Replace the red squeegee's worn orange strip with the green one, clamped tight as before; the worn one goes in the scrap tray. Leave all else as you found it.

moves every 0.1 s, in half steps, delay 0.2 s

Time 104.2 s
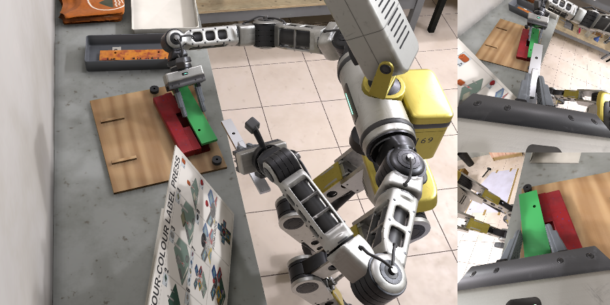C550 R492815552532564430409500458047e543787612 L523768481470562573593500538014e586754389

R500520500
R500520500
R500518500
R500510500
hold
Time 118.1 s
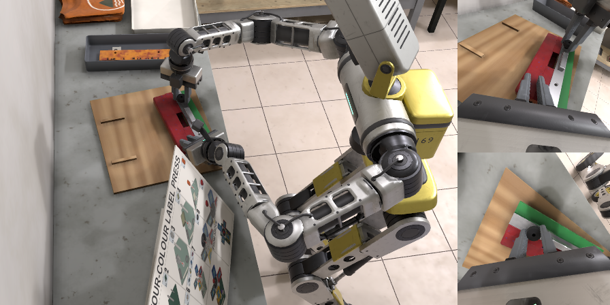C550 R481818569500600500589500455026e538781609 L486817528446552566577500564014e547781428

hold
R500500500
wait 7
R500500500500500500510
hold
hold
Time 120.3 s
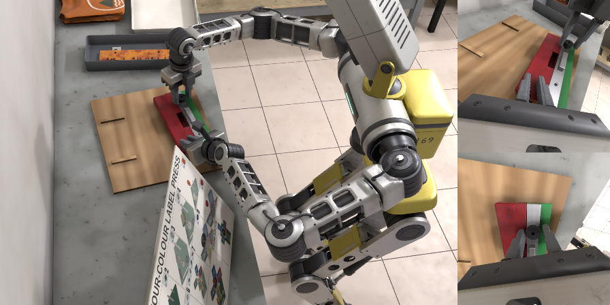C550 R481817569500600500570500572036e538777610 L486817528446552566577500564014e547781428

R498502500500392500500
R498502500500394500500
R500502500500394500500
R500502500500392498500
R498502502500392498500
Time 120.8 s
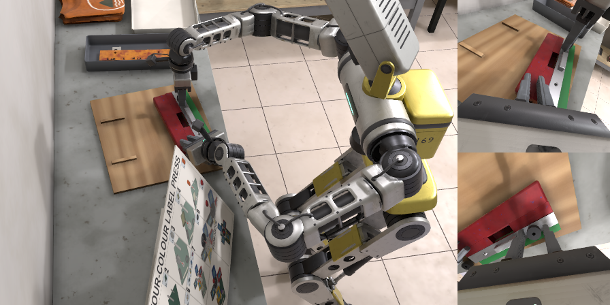C550 R481817568500600500477500597036e538774611 L486817528446552566577500564014e547781428

R498502500500392500500
R498500500500392500500
R498502500500392500500
R498502500500392500500
R500502500500392500500
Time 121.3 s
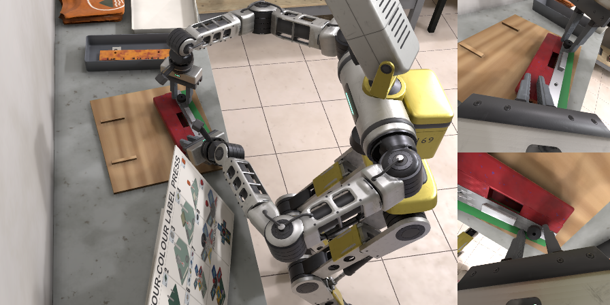C550 R481817568500600501405500531036e538772612 L486817528446552566577500564014e547781428

R500502500500392498500
R498502500500392498500
R498502500500392500500
R498502500500394500500
R500502502500394500500
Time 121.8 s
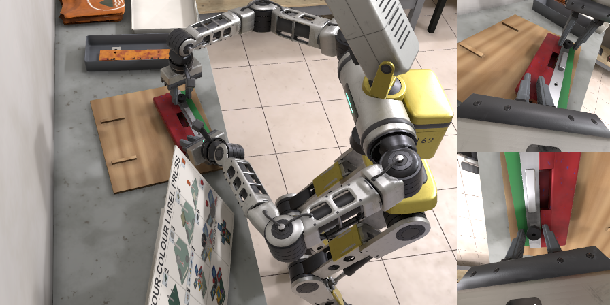C550 R481817568500600500423500436036e538771612 L486817528446552566577500564014e547781428

R500502500500392498500
R498502500500392498500
R498502500500392500500
R498502500500420500500
R498502502500464500500
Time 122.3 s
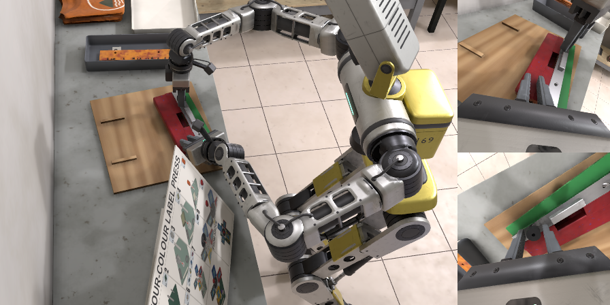C550 R481818568500600500514500401036e538769613 L486817528446552566577500564014e547781428

hold
R500502500500500500482
hold
hold
hold
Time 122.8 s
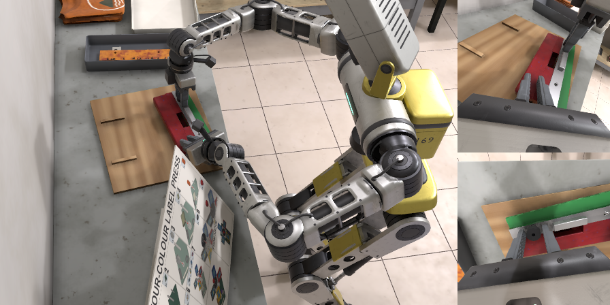C550 R481818568499600500539500408026e538769613 L486817528446552566577500564014e547781428

hold
R500500500500528500500
R498500500500572500500
R498500500500600500500
R498500500500608500500
R498500500498608500500
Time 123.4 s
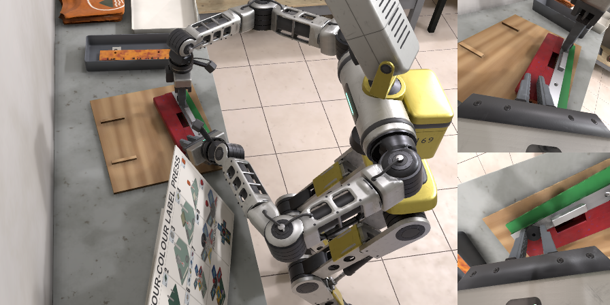C550 R481818568500600500505500400026e538769613 L486817528446552566577500564014e547781428

R500500500498608500500
R500500500500610500500
R500500500500610500500
R498500500500608500500
R498500500500608500500
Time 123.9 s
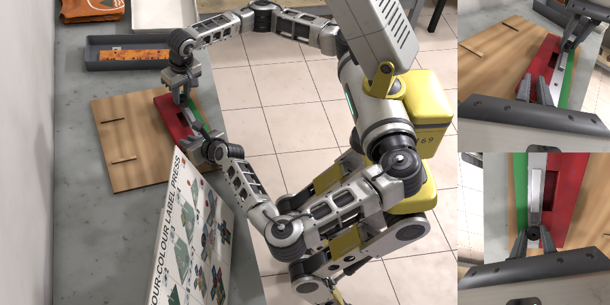C550 R481818568500600500417500444026e538771612 L486817528446552566577500564014e547781428

R500500500500608500500
R500500500500608500500
R500500500500610500500
R500500500500610500500
R500500500500608500500
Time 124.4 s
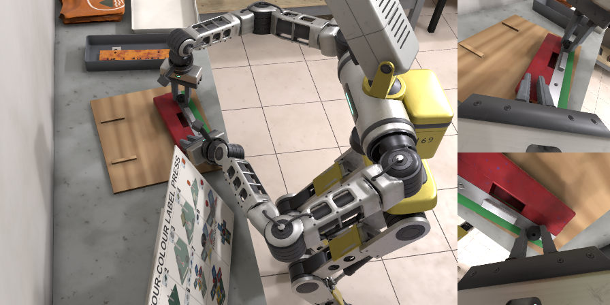C550 R481818568500600500409500541026e538773612 L486817528446552566577500564014e547781428

R500500500500608500500
R500500500500608500500
R500500500500608500500
R500500500500608500500
R500500500500610500500
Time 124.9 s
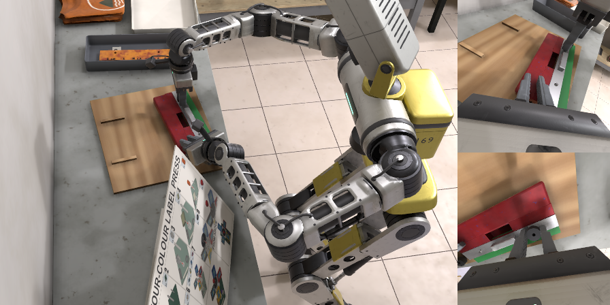C550 R481818568500600500487500599026e538775611 L486817528446552566577500564014e547781428

R500500500500610500500
R500500500500608500500
R500500500500608500500
R500500500500608500500
R498500500500608500500
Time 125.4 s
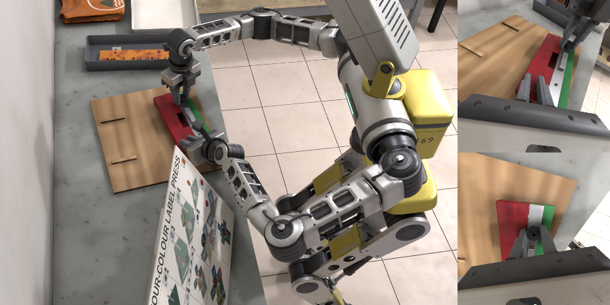C550 R481818568500600500578500562026e538777610 L486817528446552566577500564014e547781428

R498500500500608500500
R498500500500610500500
R498500500500608500500
R498500500500580500500
R498500500500536500500
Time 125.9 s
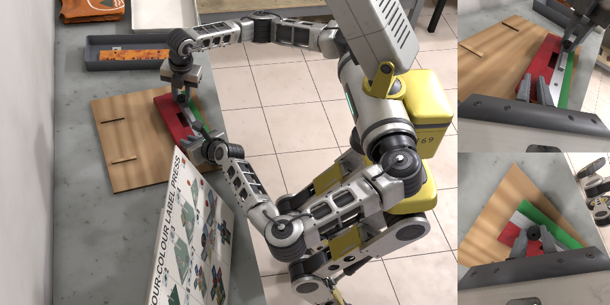C550 R481818568500600500594499466026e538780609 L486817528446552566577500564014e547781428

hold
hold
R498500500502500500510
hold
hold
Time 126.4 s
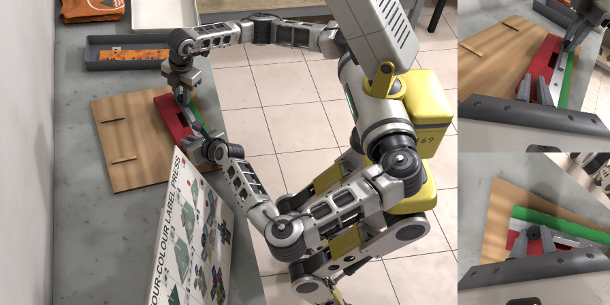C550 R481818568500600499582499443026e538781609 L486817528446552566577500564014e547781428

R500504502500500500500
R500502502500490500500
R500502500500450500500
R500502500500412500500
R498502500500396500500
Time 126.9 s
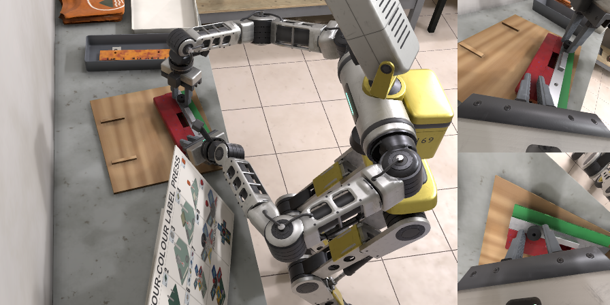C550 R481818569500600500586500449036e538781609 L486817528446552566577500564014e547781428

R498500500500392500500
R500502500500390500500
R498502502500392500500
R498500502500392500500
R500500500500392500500
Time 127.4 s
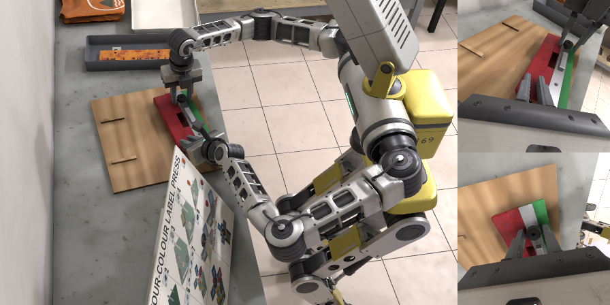C550 R481818568500600500590500544036e538778610 L486817528446552566577500564014e547781428

R500502500500392500500
R498502500500392500500
R498502500500392500500
R498502500500390500500
R498500502500390500500
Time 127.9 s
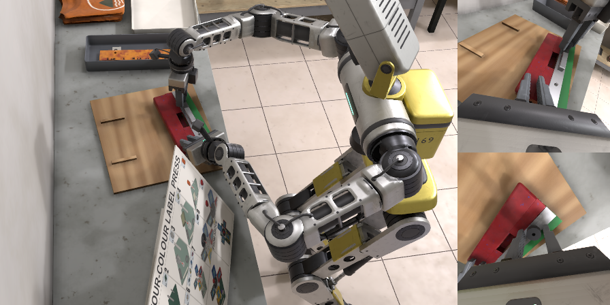C550 R481818568500600500510500600036e538775611 L486817528446552566577500564014e547781428

R498500502500392500500
R500502500500392500500
R500502500500392500500
R498500500500392500500
R498500500500392500500
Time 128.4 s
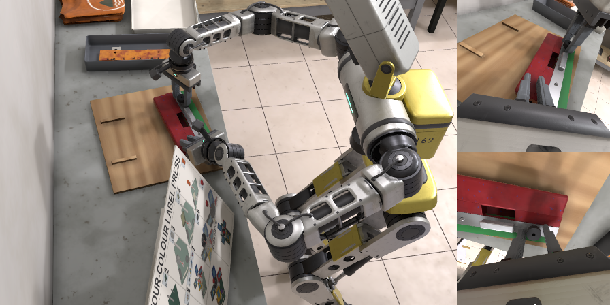C550 R481818568500600500420500560036e538773612 L486817528446552566577500564014e547781428

R498502500500392500500
R500502500500392500500
R498502500500392500500
R498502500500390500500
R498502500500390500500
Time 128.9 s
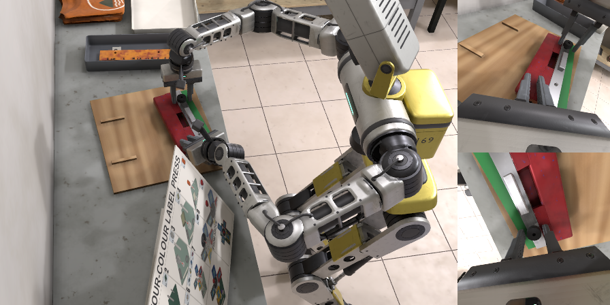C550 R481818568500600500407500464036e538771612 L486817528446552566577500564014e547781428

R500500500500392500500
R500500500500392500500
R498502502500392500500
R498502502500392500500
R498500500502402500500
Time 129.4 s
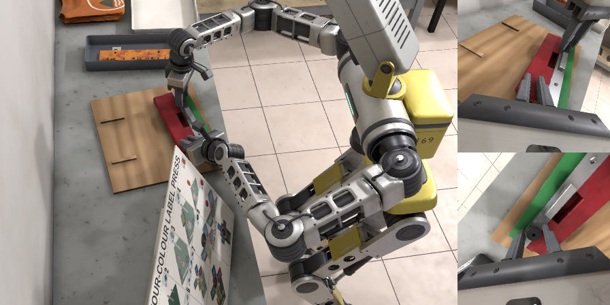C550 R481818568500600499483499402036e538770613 L486817528446552566577500564014e547781428

R500500500502442500500
R500502500500480498500
hold
R498502500500500500482
hold
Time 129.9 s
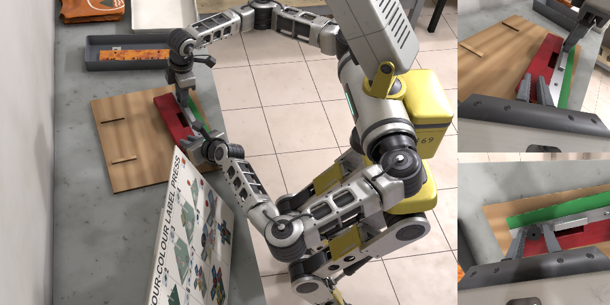C550 R481818569500600500539500408036e538769613 L486817528446552566577500564014e547781428

hold
hold
R498502500500512500500
R498502500500550500500
R498502500500588500500
R498502500500606500500
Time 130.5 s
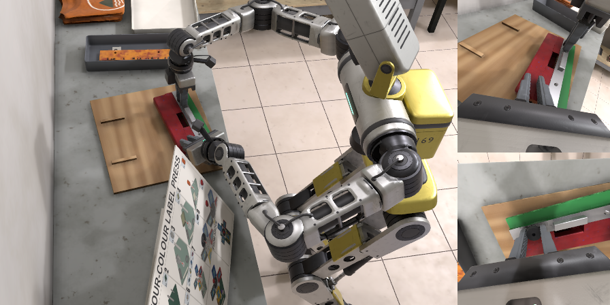C550 R481818568500600500535500406026e538769613 L486817528446552566577500564014e547781428

R498502500500608500500
R498502500500608500500
R498502500500608500500
R498502500500608500500
R498502500500608500500
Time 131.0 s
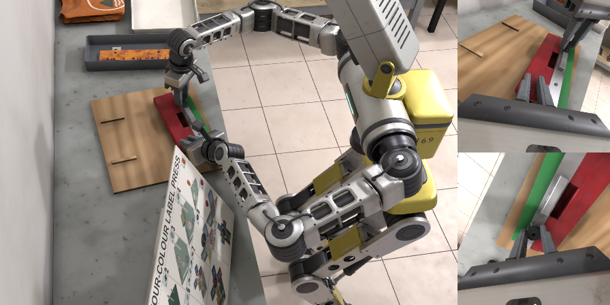C550 R481818568500600500446500416026e538770612 L486817528446552566577500564014e547781428

R498502500500610500500
R498502500500610500500
R498502500500608500500
R500502500500608500500
R500502500500608500500
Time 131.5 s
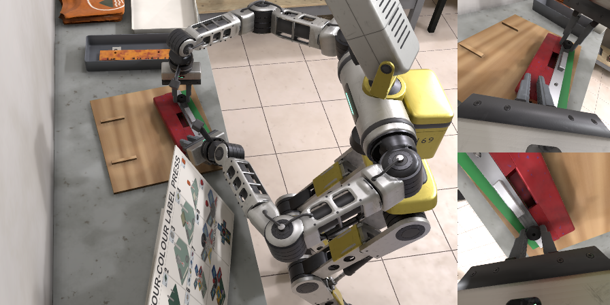C550 R481818568500600500400500502026e538772612 L486817528446552566577500564014e547781428

R500502500500608500500
R500502500500608500500
R500502500500610500500
R500502500500610500500
R500502500500608500500
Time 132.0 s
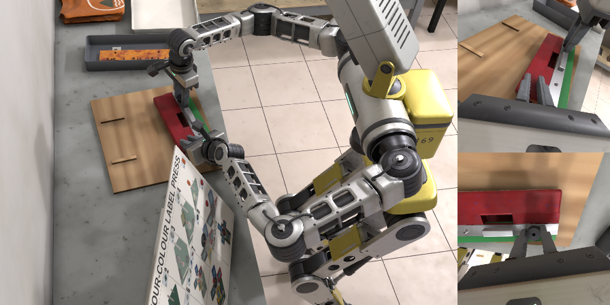C550 R481818568500600500449500586026e538774611 L486817528446552566577500564014e547781428

R500502500500608500500
R500502500500608500500
R500502500500608500500
R500502500500608500500
R500502500500608500500
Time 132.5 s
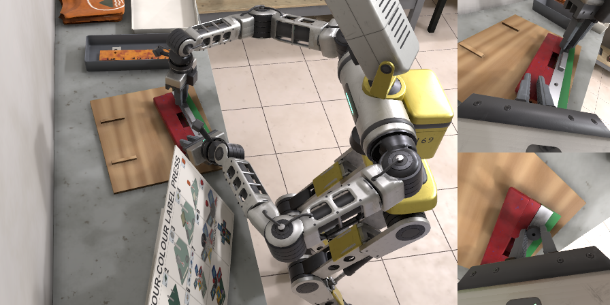C550 R481818568500600500547500588026e538776611 L486817528446552566577500564014e547781428

R498502500500610500500
R498502500500610500500
R498502500500608500500
R498502500500608500500
R498502500500598500500
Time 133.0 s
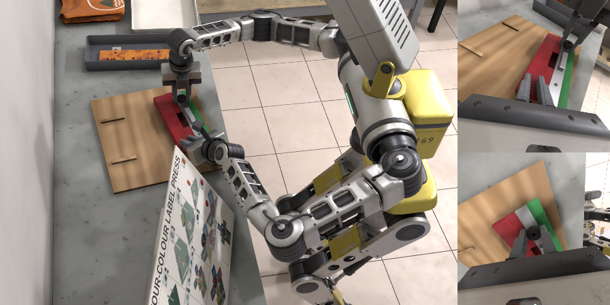C550 R481818568500600500600500505026e538779610 L486817528446552566577500564014e547781428

R498502500500558500500
R498502500500520500500
hold
hold
R498502500500500500510
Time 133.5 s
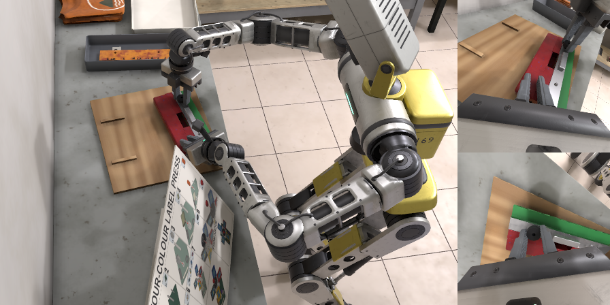C550 R481818568500600500582500442026e538781609 L486817528446552566577500564014e547781428

hold
hold
hold
R500502500500488500500
R500502500500450500500
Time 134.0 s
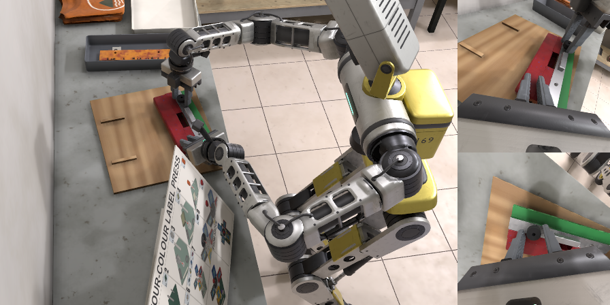C550 R481818568500600500581500442036e538781609 L486817528446552566577500564014e547781428

R498500502500412500500
R498500502500394500500
R498500502500392500500
R500502500500392500500
R500502500500392500500
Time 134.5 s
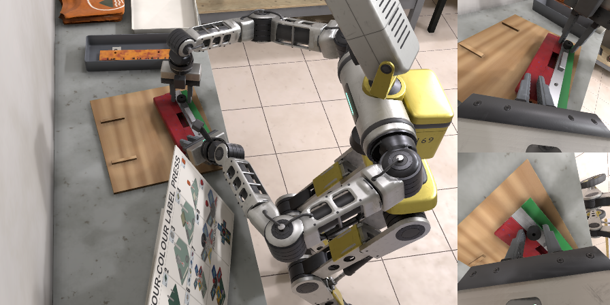C550 R481818568500600500600500504036e538779610 L486817528446552566577500564014e547781428

R498502500500390500500
R498500500500390500500
R498502500500392500500
R498502500500392500500
R500502502500392500500
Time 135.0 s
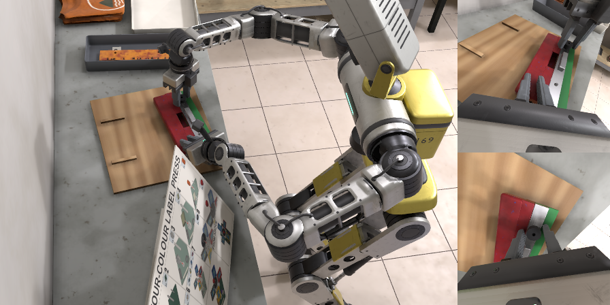C550 R481818568500600500548500588036e538776611 L486817528446552566577500564014e547781428

R500500502500392500500
R498500500500392500500
R498500500500390500500
R500502500500390500500
R498502500500392500500
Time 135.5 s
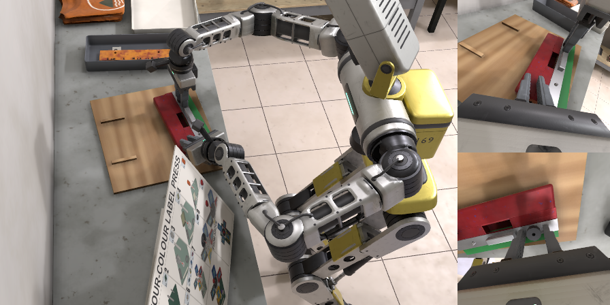C550 R481818568500600500451500587036e538774611 L486817528446552566577500564014e547781428

R498502500500392500500
R498502500500392500500
R500502500500392500500
R500502500500390500500
R498500500500390500500
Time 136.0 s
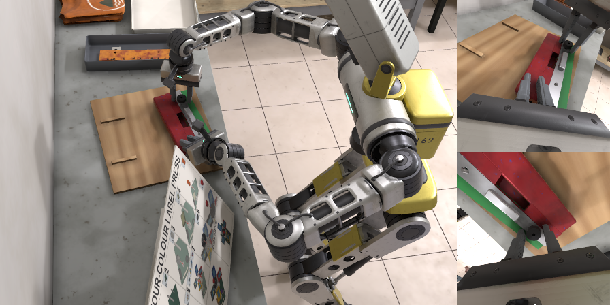C550 R481818568500600500400500503036e538772612 L486817528446552566577500564014e547781428

R498500502500392500500
R498502502500392500500
R500502500500392500500
R500502500500392500500
R498502500500390500500
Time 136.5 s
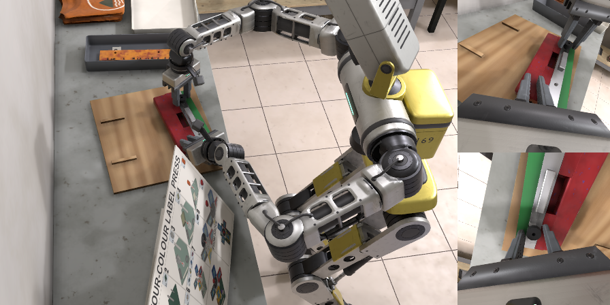C550 R481818569499600500445499416036e538771613 L486817528446552566577500564014e547781428

R498500500502390500500
R498500500502402500500
R498502500500442498500
R500502500500480498500
hold
